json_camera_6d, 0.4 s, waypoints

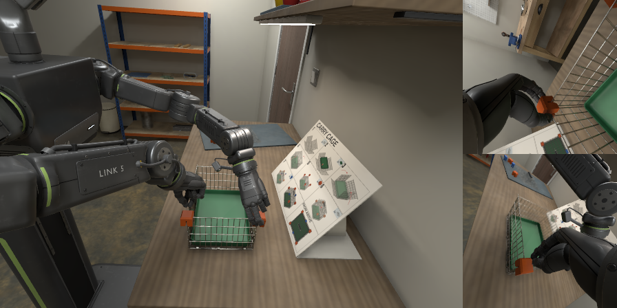R -111 122 580, -6 87 49, 60 -37 71, 0, tips 13 35 104, 20 41 105, 5 41 105, -8 35 51, -18 34 46. L 69 161 601, 38 80 45, 0 -49 87, 30, tips 13 -16 105, 20 -59 105, 5 -58 106, -9 -36 47, -18 -35 43. Base. Camera 1409, 6 -87 -49
{"right": {"position": [-0.111, 0.122, 0.580], "rotation": [-0.800, -0.334, 0.498, 0.597, -0.366, 0.714], "gripper": 0.000, "thumb": [0.013, 0.035, 0.104], "index": [0.020, 0.041, 0.105], "middle": [0.005, 0.041, 0.105], "ring": [-0.008, 0.035, 0.051], "little": [-0.018, 0.034, 0.046]}, "left": {"position": [0.069, 0.161, 0.601], "rotation": [-0.923, 0.334, 0.190, 0.002, -0.491, 0.871], "gripper": 0.030, "thumb": [0.013, -0.016, 0.105], "index": [0.020, -0.059, 0.105], "middle": [0.005, -0.058, 0.106], "ring": [-0.009, -0.036, 0.047], "little": [-0.018, -0.035, 0.043]}, "base": [0.000, 0.000, 0.000]}

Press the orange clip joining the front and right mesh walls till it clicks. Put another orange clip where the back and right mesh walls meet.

{"right": {"position": [-0.084, 0.125, 0.581], "rotation": [-0.800, -0.334, 0.498, 0.597, -0.366, 0.714], "gripper": 0.000, "thumb": [0.014, 0.037, 0.103], "index": [0.019, 0.040, 0.105], "middle": [0.005, 0.039, 0.104], "ring": [-0.008, 0.035, 0.050], "little": [-0.018, 0.034, 0.045]}, "left": {"position": [0.059, 0.117, 0.626], "rotation": [-0.925, 0.352, 0.141, -0.052, -0.486, 0.872], "gripper": 0.046, "thumb": [0.013, -0.010, 0.105], "index": [0.020, -0.067, 0.105], "middle": [0.005, -0.068, 0.106], "ring": [-0.009, -0.034, 0.052], "little": [-0.018, -0.034, 0.047]}, "base": [0.000, 0.000, 0.000]}
